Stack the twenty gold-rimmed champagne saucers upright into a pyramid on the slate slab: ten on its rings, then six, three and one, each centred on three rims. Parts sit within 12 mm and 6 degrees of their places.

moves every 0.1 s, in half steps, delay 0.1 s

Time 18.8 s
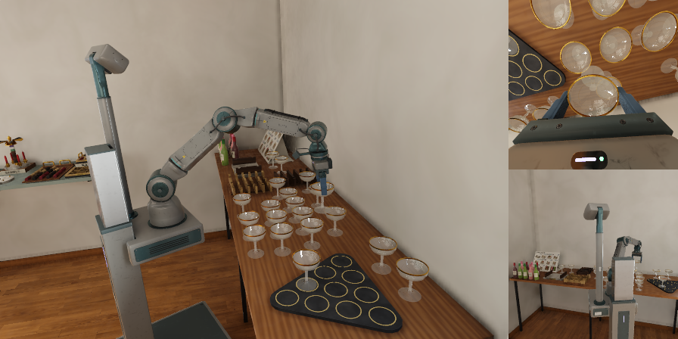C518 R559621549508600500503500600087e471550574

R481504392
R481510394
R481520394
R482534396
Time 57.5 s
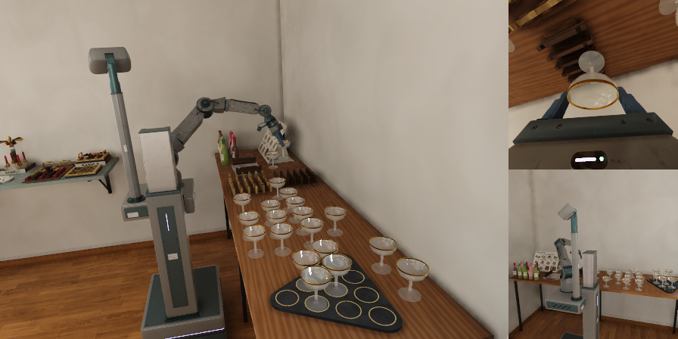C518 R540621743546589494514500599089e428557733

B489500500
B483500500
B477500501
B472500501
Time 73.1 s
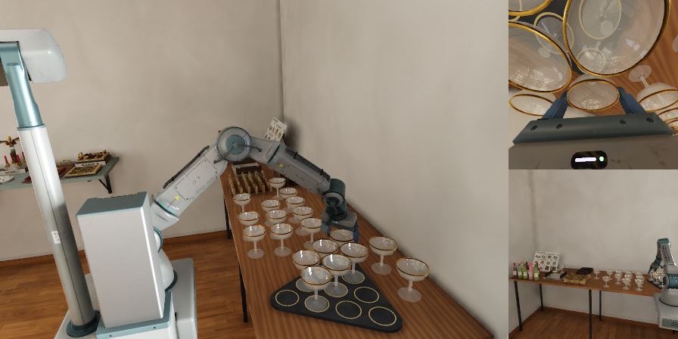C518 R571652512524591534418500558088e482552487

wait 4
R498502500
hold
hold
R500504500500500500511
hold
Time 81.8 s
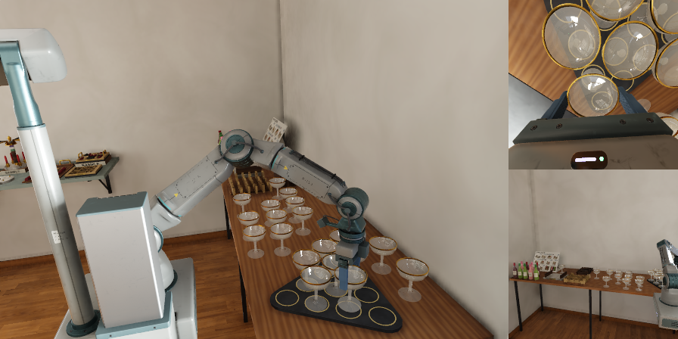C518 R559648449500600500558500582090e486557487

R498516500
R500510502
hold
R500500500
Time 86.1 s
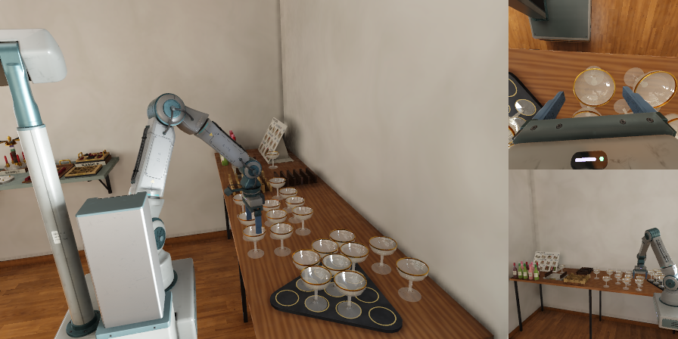C518 R492646534500600500471500596110e431529509

R497532504
R497540506
R497536504
R500526502
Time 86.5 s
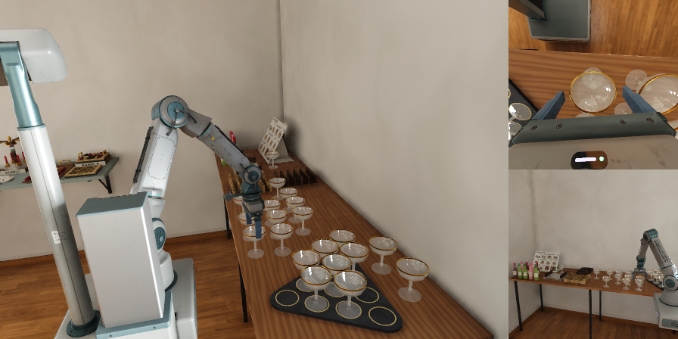C518 R491653535500600500471500596110e434532513

R500516500500500500473
hold
hold
R500498500
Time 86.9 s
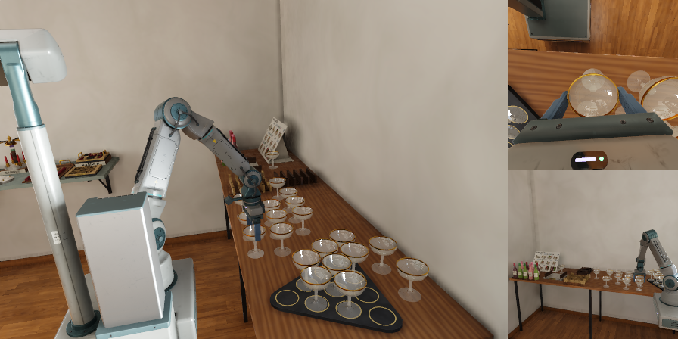C518 R491655535500600500471500596089e434533514

hold
hold
R500498500500500500490
hold
hold
R500498500
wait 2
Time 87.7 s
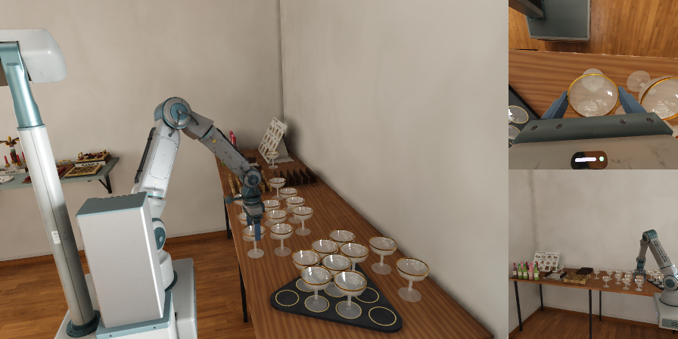C518 R491655535500600500471500596089e434533513

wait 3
R502490498
R503478492
R507460481
R510444465
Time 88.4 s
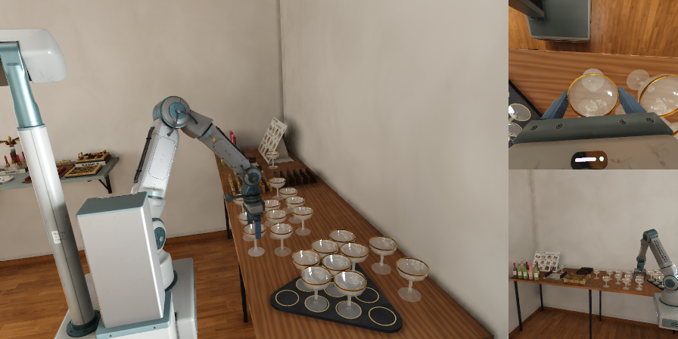C518 R492651533500600500471500596089e433531510

R519438442500502500500
R527444419
R531450406500502500500
R532454404500504500500
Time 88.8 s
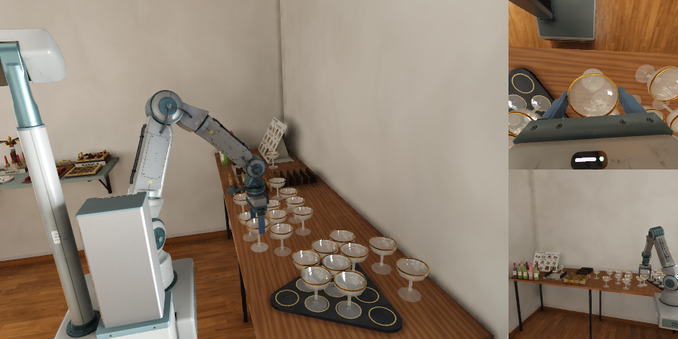C518 R497639518500600501472499596089e431525498

R532454404
R532456404498502500500
R532456404498502500500
R532456404500504500500
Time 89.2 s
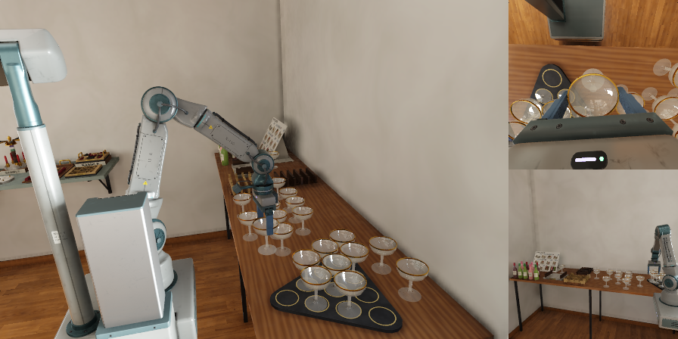C518 R503630498500600500474500597089e431522488

R532458402500504500500
R532464402
R531482408498502500500
R530508414
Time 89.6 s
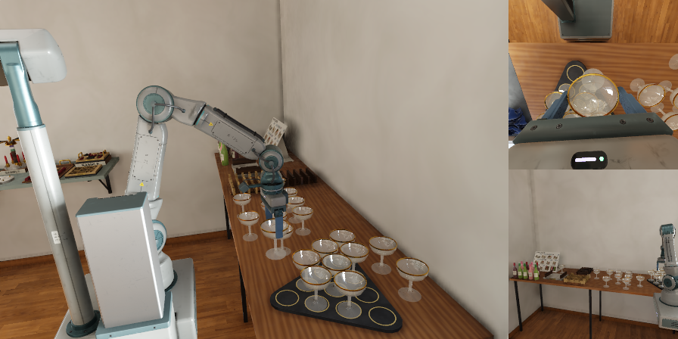C518 R509623480500600501476499597089e432521483

R523546431500502500500
R516572450500502500500
R509578469
R505566483
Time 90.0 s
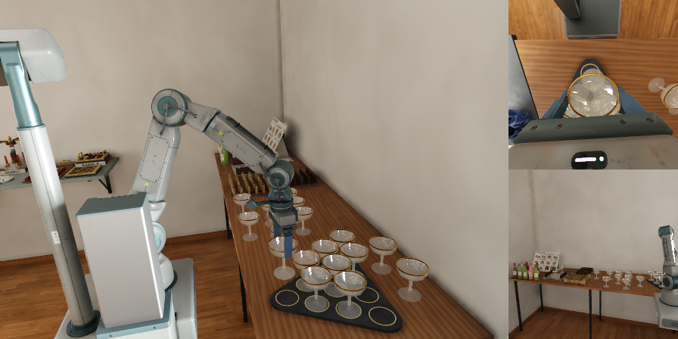C518 R513635466499600500477499597089e445525486

R504544490
R501524496
hold
R500502500
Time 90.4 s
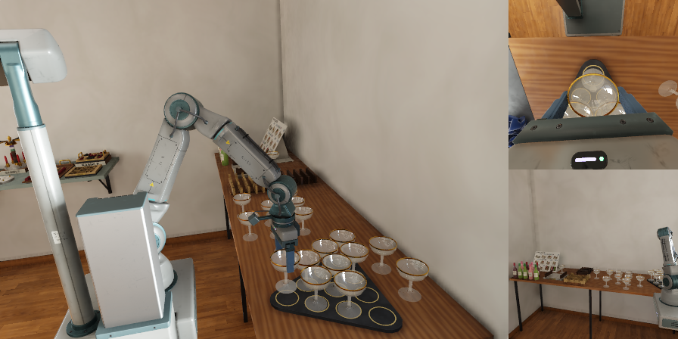C518 R514642465499600500477500597089e449528488

hold
hold
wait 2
R498508502
R496520501
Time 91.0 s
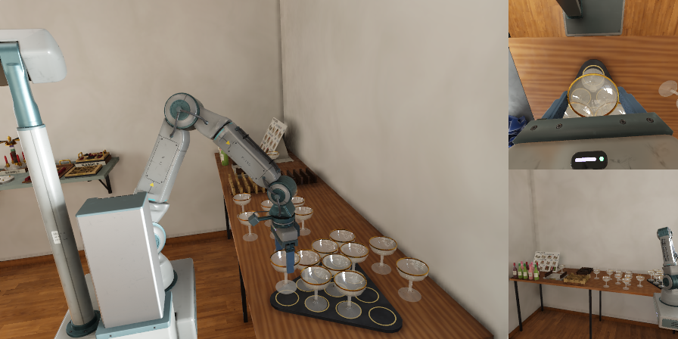C518 R514642465500600500477500597089e450528488

R496532501
R498536502
R500534502
R500528500
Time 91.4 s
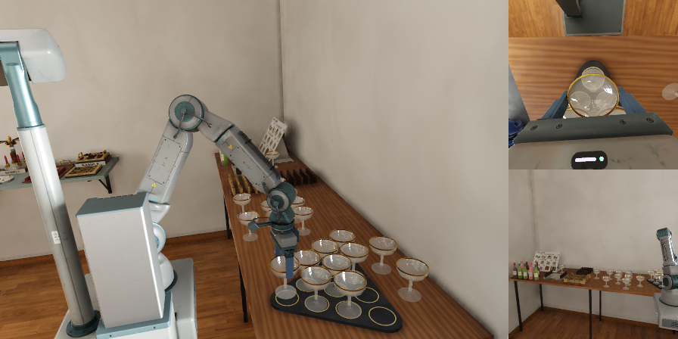C518 R513648465500600500477500597089e454530489

R500518500
R500510500
hold
hold
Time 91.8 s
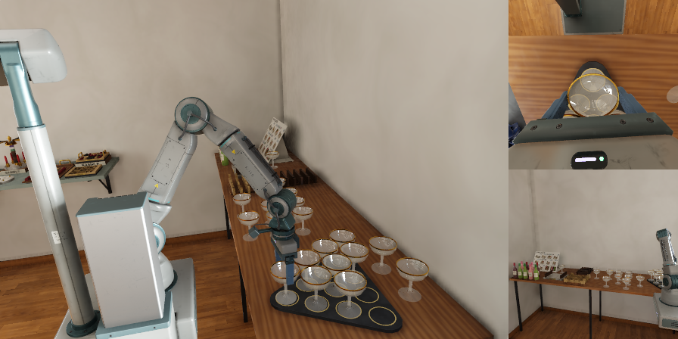C518 R513652465500600500477500597089e456531489

hold
R498500500500500500511
hold
R500500500
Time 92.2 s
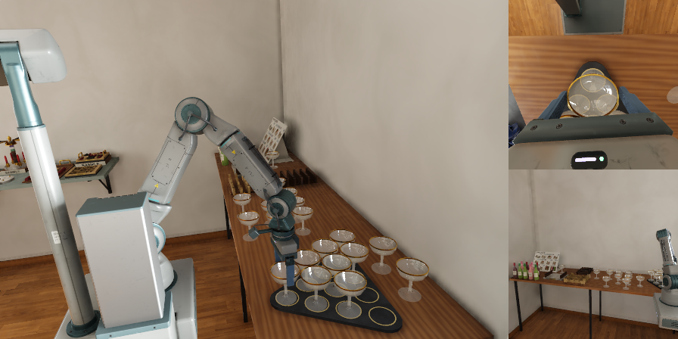C518 R513652465500600500477500597100e456531489

hold
R500496500
R500486500e491496505
R500470502e479490505
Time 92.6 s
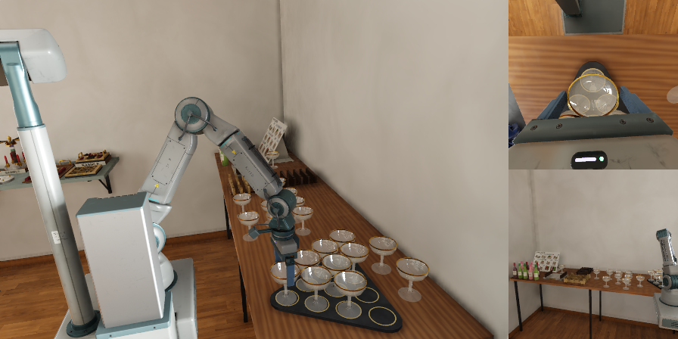C518 R513652465499600500477500597100e456531489

R501452506
R502446523
R503456547
R504474574500500500510
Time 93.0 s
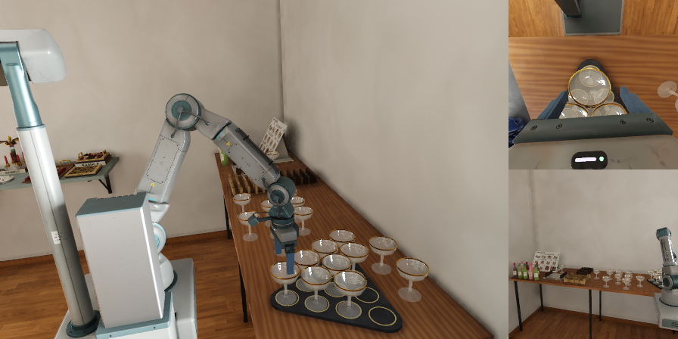C518 R514642469500600500477500597100e450528490

R507488594
R507498605
R509502609
R509504609
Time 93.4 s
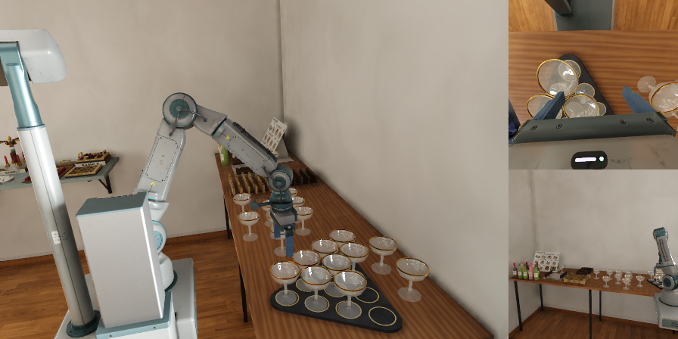C518 R515640491500600500477500597110e445529498

R509502609
R507502606
R507502606
R507504606
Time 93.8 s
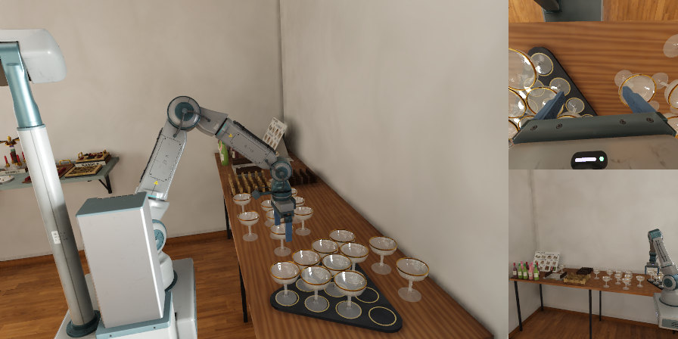C518 R517640511500600500477500597110e445532505

R509504607
R507510592
R505520568
R502526541
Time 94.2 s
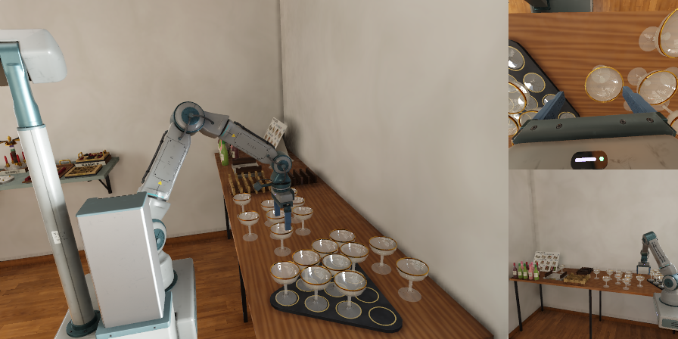C518 R519643532500600500477500597110e445539516

R502522523
R500512510
hold
R500500498
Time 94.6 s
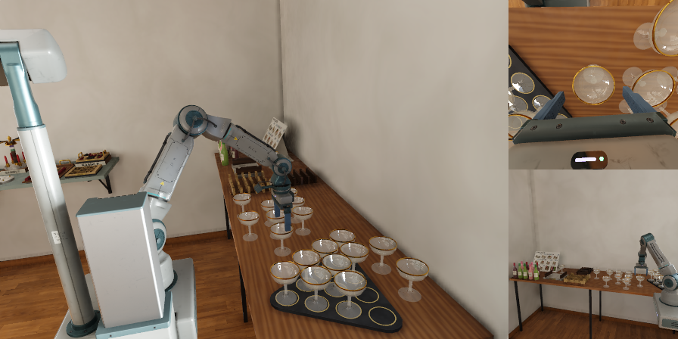C518 R519646536500600500477500597110e446541518

hold
hold
hold
R500516502
R497532504e507516517
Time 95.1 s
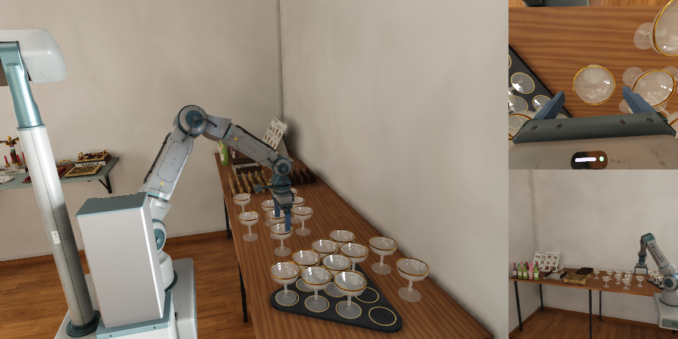C518 R519646535500600500477500597110e447541518

R497542504
R498538502
R500528498
R500514500500500500473
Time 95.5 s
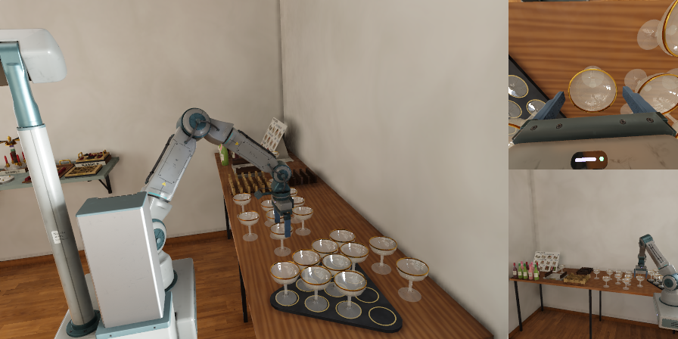C518 R519654536500600500477500597110e449544521

hold
hold
R500498500
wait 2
R500498500500500500490
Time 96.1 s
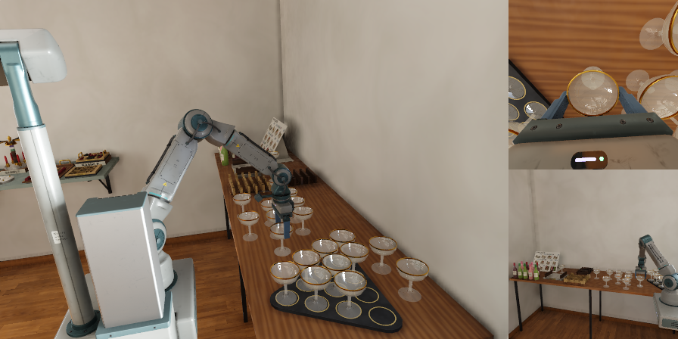C518 R519655536500600500477500597090e449545522

hold
hold
R502490498
R505478495500502500500
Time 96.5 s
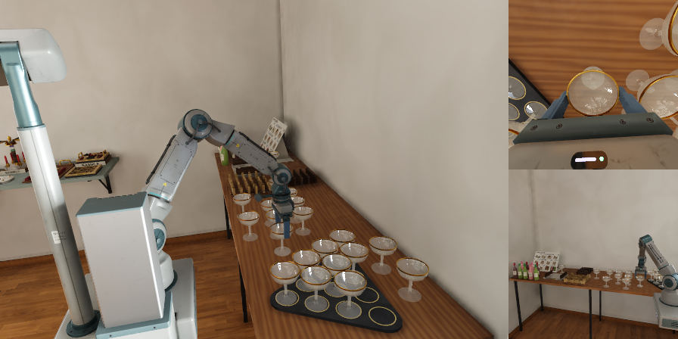C518 R519654536500600500477500597090e449544522

R513454484
R521434473500504500500
R535420457500508500500
R545418445500510500500
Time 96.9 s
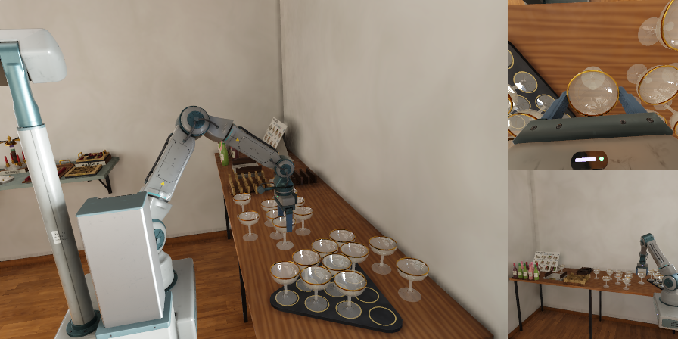C518 R523642531500600500480500598090e448540517

R553420436500512500500
R553422434500514500500
R556426432500516500500
R558432428500518500500
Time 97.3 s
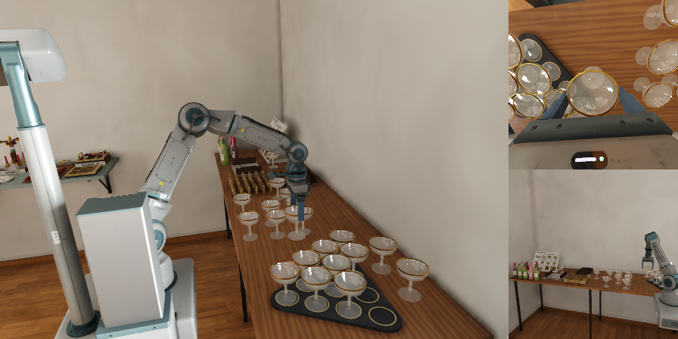C518 R534626517500600500490500600090e452538510

R565450421500520500500
R570470416500522500500
R573488412500524500500
R573498411500526500500
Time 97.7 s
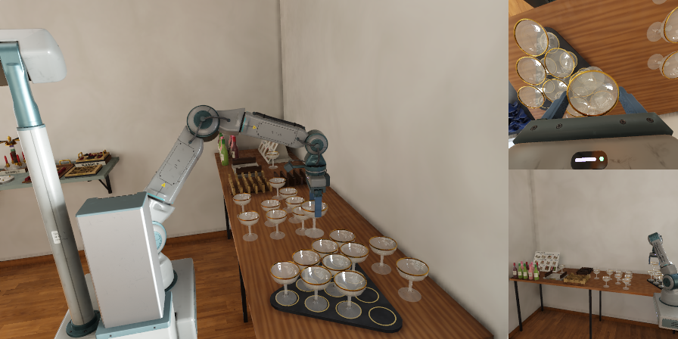C518 R549618500500600500506500600090e463542504

R574502409500524500500
R573502411500524500500
R573502411500522500500
R571504412500520498500
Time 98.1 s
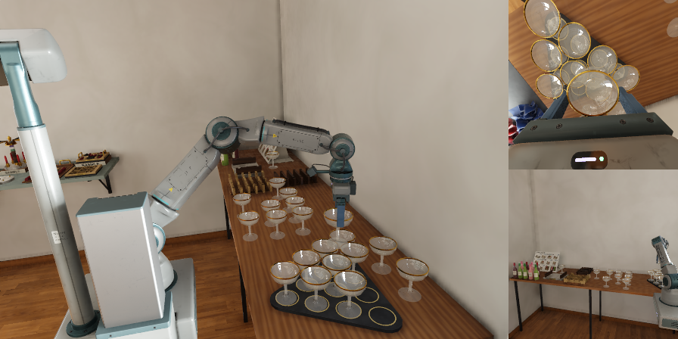C518 R564618481499600500523500597090e478551496

R569514414500518498500
R561530423500516498500
R546558443500510500500e550562466
R530582464500506500500
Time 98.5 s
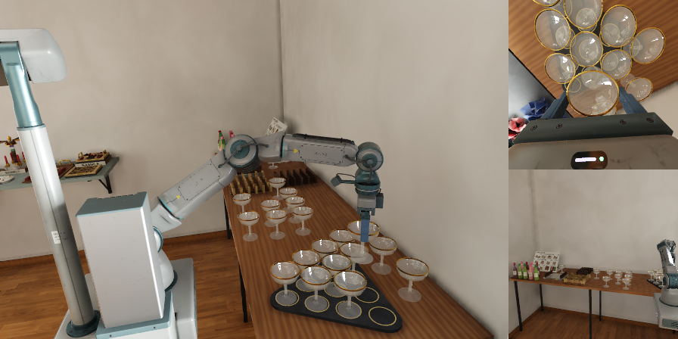C518 R577625465499600501534500594090e491564485

R515586484
R505572495
R500548500
R500526500
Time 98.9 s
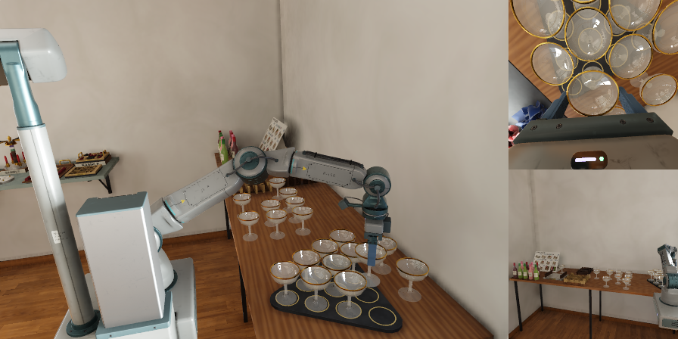C518 R579639463499600501535500594090e494570485

R500510500
hold
hold
hold
hold
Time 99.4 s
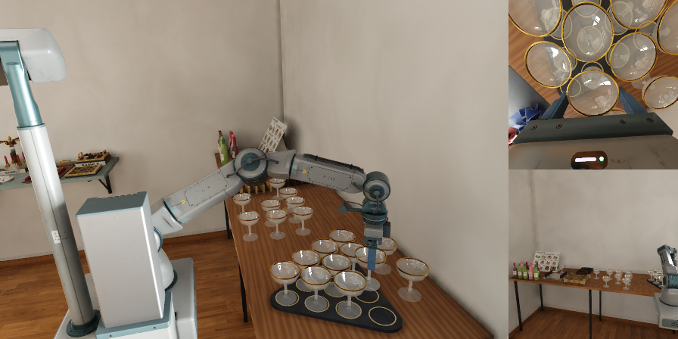C518 R579642463500600500535500594090e495571485

R498508500
R500520500498500500500
R500530500
R500534500
R500532500
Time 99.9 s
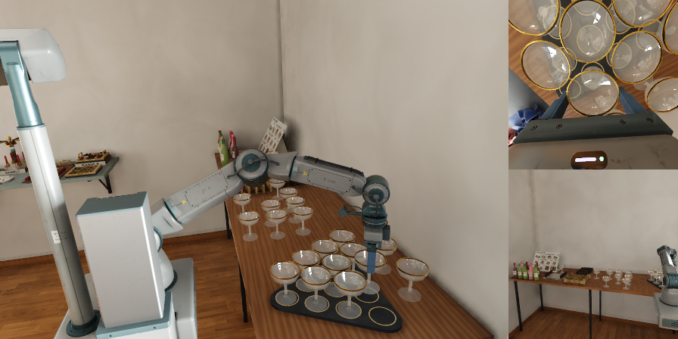C518 R579646463500600499535501594090e495573486

R500526500
R500518500
R498510500
hold
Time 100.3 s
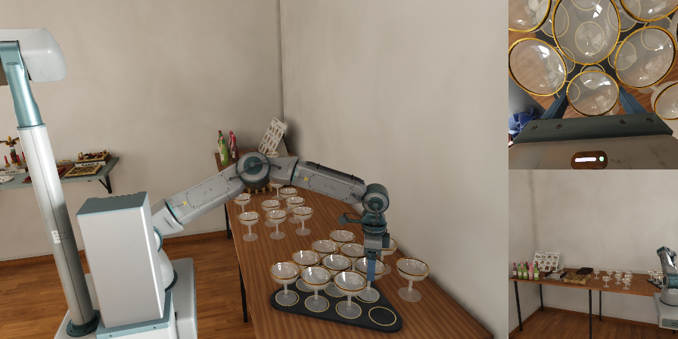C518 R579652463500600500535501594090e496574486

R500500502
hold
hold
R500500500500500500510
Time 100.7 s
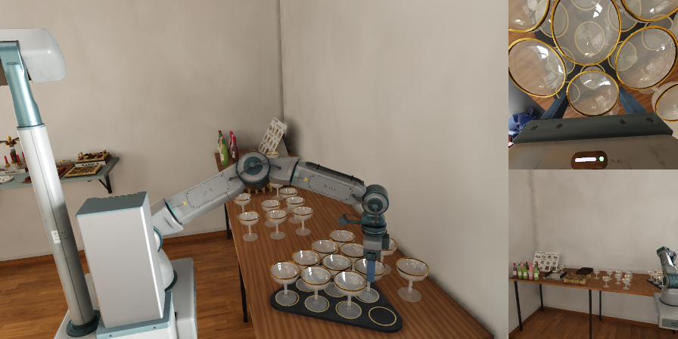C518 R579652463500600499535501594090e496574486

R500500500500500500507
hold
hold
hold
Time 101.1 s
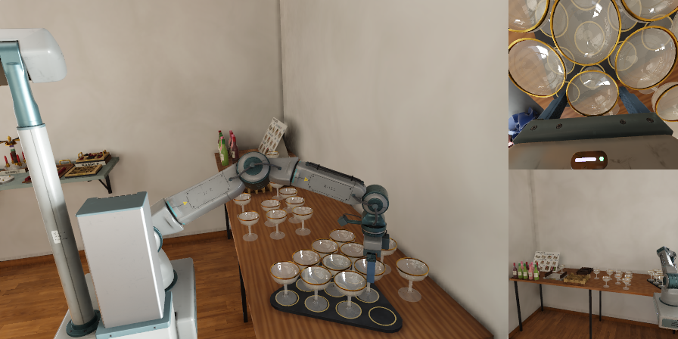C518 R579652463500600499535501594097e496574486

R500492500
R500480500
R502460502500500498500
R508446511501498496500
R524450530497494491500
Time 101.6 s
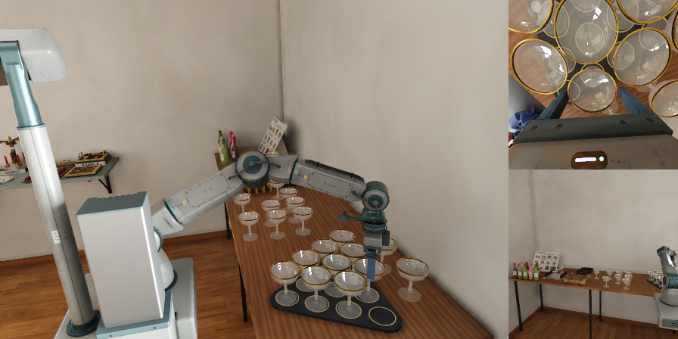C518 R579646463501600500535500594097e495571486

R539466549496488485513
R549486563493484479500
R554498569492480474500
R553502573495478471500
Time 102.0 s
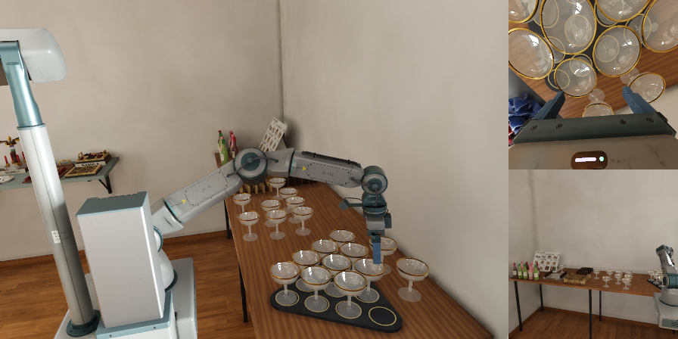C518 R587640474513599497526500597110e494572491

R551502573495478471500
R549500573497480471500
R549504575496480473500e492516535
R540514563500484478500e497520530
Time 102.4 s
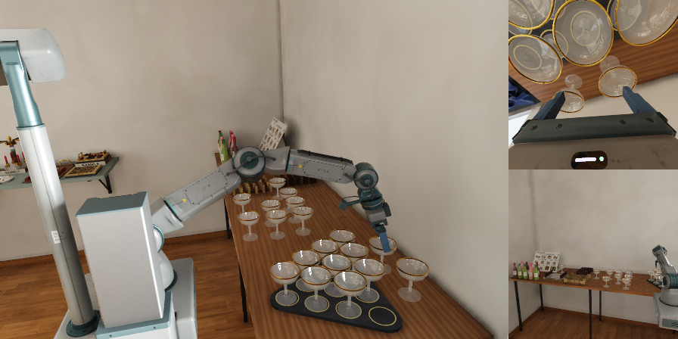C518 R598641489533594497510500599110e492574498

R529524547500490486500
R516522529499494492500
R508518513
R501510504500500498500
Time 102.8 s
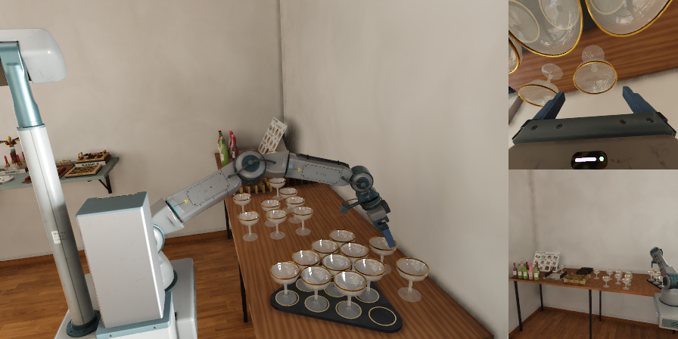C518 R604645498542591498503500600110e492578502

hold
hold
hold
R498514502
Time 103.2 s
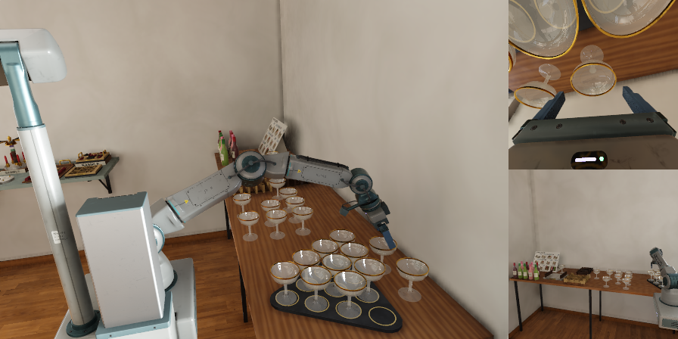C518 R604646498542591499503500600110e492578502

R496530501
R495540503
R498538502
R498528502
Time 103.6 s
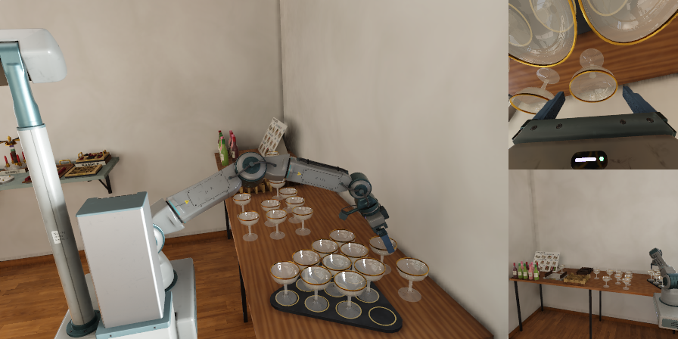C518 R603652499542591499503500600110e493580503

R500516500500500500473
hold
hold
hold
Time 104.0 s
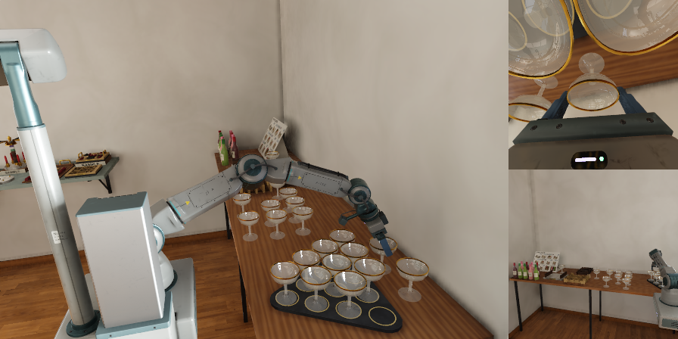C518 R603655499542591499503500600089e493581503

R500490500
R498476498500500500492
R497450491
R497430483500502500500
